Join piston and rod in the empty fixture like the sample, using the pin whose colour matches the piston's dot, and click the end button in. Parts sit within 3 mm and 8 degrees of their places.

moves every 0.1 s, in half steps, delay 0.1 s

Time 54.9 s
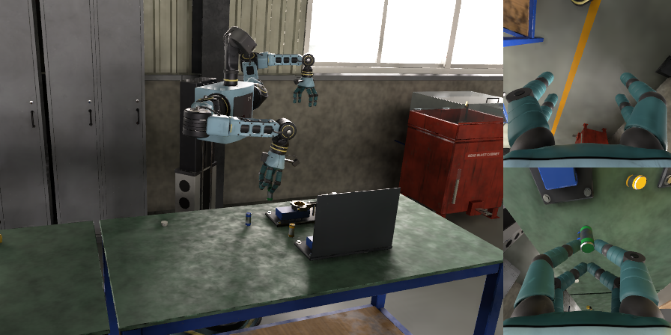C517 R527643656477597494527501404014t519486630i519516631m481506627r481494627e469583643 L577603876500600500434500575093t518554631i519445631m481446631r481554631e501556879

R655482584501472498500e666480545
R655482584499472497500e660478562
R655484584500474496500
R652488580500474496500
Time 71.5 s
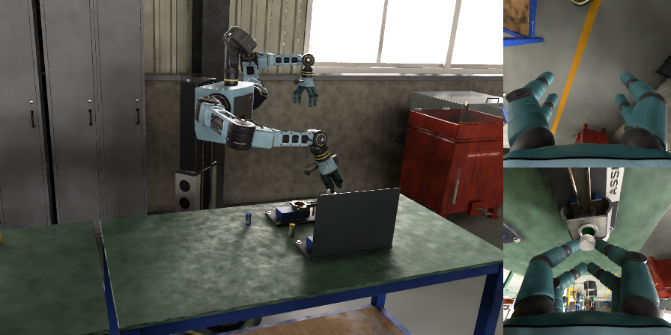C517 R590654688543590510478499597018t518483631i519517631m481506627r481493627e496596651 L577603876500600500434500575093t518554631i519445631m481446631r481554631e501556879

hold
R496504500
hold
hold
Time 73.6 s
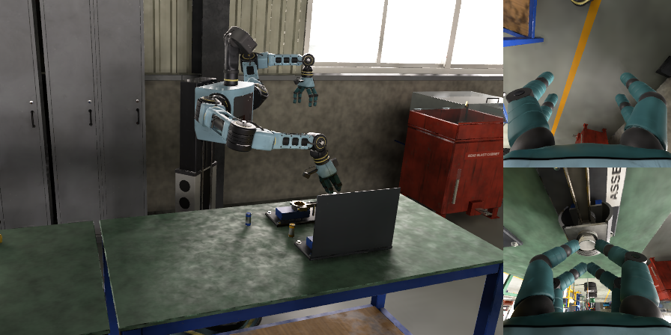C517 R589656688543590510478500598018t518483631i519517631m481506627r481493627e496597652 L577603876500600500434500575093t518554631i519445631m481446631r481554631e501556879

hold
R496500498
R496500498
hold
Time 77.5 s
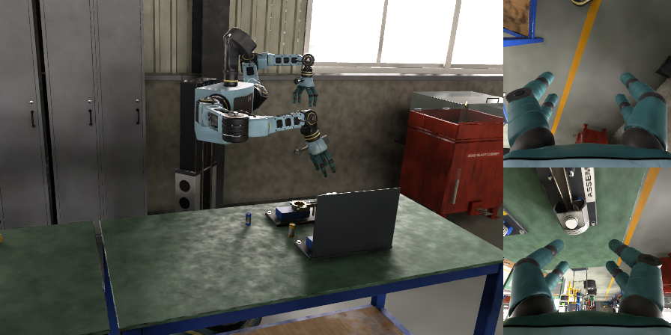C517 R577633695543590510478500598061t519461631i519538631m481538631r481463631e489588647 L577603876500600499434500575093t518554631i519445631m481446631r481554631e501557879

R472478501t500501500
hold
hold
hold
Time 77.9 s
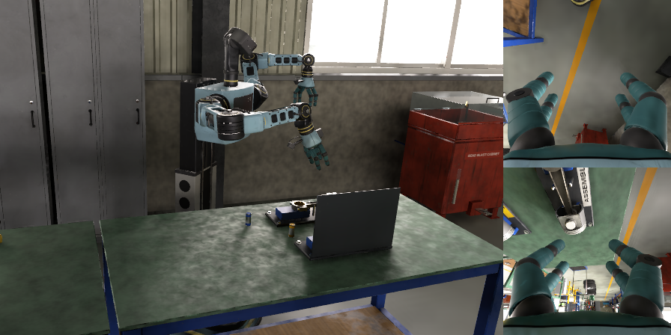C517 R573630696543590510478499598060t519462631i519538631m481538631r481463631e487587647 L577603876500600500434500575093t518554631i519445631m481446631r481554631e501557879

R496498500
hold
hold
hold
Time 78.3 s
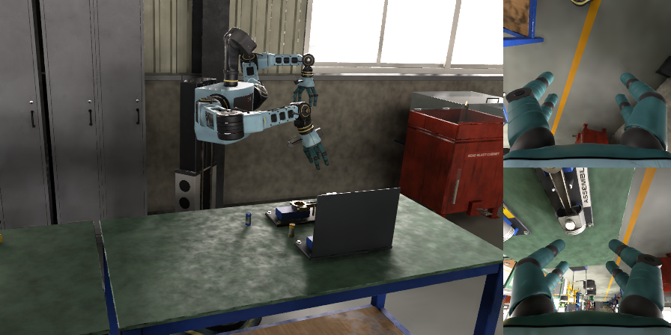C517 R573629696543590510478499598060t519462631i519538631m481538631r481463631e487587647 L577603876500600500434500575093t518554631i519445631m481446631r481554631e501557879

hold
hold
hold
hold
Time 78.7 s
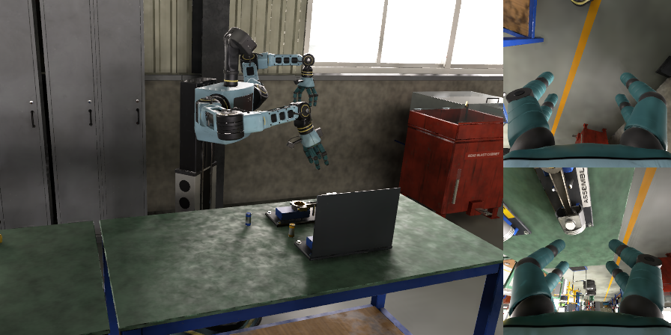C517 R573629696543590510478499598060t519462631i519538631m481538631r481463631e487587647 L577603876500600500434500575093t518554631i519445631m481446631r481554631e501557879

done
